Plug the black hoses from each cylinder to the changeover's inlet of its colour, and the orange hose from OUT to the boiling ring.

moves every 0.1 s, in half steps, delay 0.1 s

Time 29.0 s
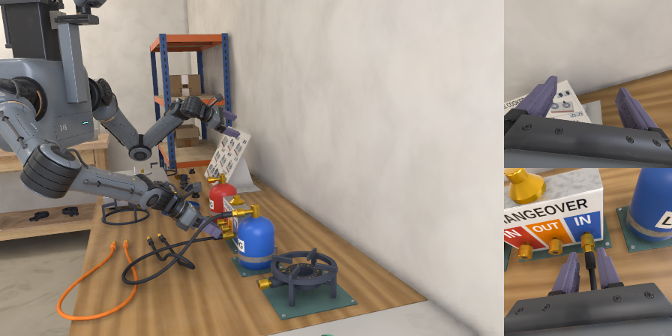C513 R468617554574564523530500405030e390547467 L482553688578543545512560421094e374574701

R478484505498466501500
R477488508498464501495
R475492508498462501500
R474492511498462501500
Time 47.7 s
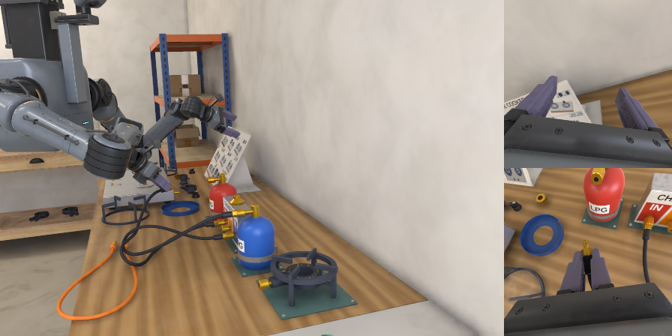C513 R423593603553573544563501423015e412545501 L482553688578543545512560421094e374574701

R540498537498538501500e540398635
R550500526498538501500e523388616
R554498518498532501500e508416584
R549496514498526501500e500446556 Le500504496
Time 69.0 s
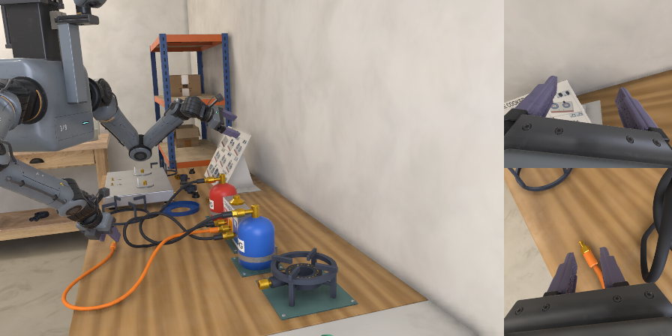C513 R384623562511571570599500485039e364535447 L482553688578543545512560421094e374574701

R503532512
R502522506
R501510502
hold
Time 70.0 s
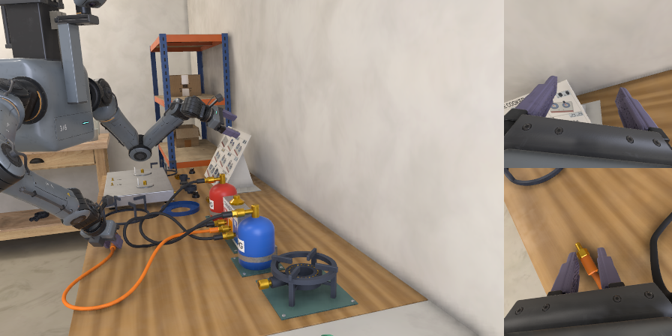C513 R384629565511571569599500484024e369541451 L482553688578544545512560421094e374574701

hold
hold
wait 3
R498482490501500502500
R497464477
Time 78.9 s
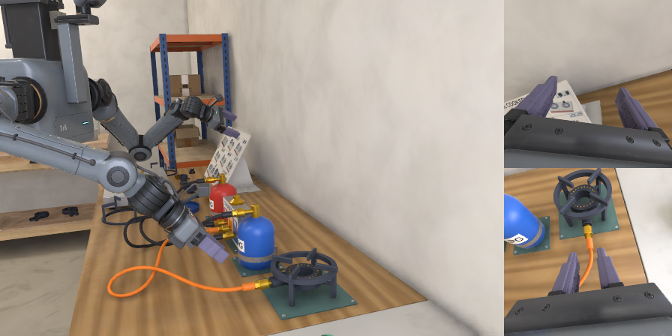C513 R477598471566572520530499404030e365518445 L482553688578544545512560421094e374574701

R458454488
R470466491
R477478492
R488488497
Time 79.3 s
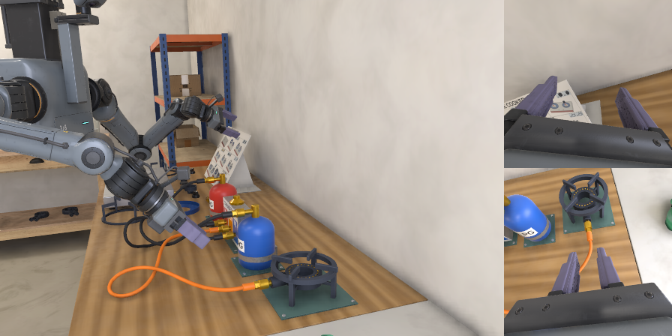C513 R468589468566573520530499405030e353515441 L482553688578544545512560421094e374574701

hold
hold
hold
hold
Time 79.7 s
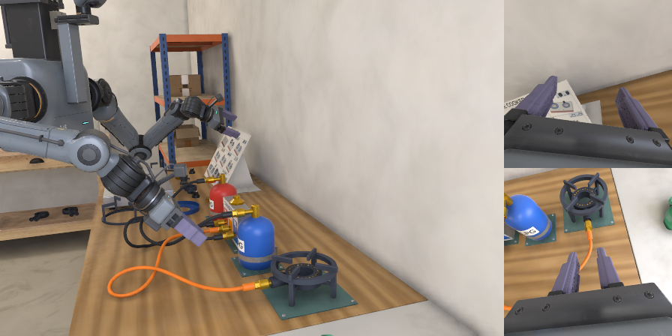C513 R467588468566573520530499405030e351515441 L482553688578543545512560421094e374574701

hold
hold
hold
hold
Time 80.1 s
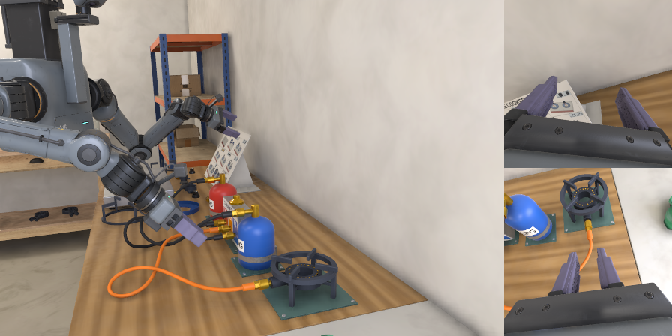C513 R467588468566573520530499405030e351515441 L482553688578543545512560421094e374574701

hold
hold
hold
hold
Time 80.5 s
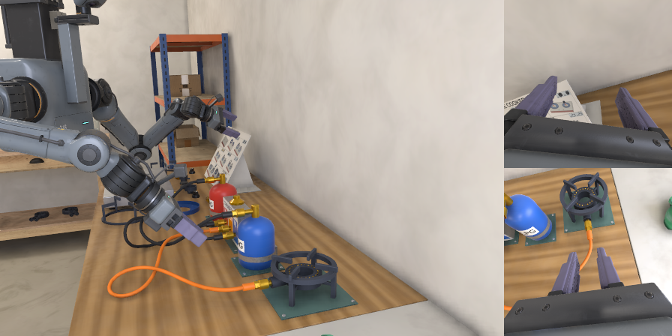C513 R467588468566573520530499405030e351515441 L482553688578543545512560421094e374574701

done
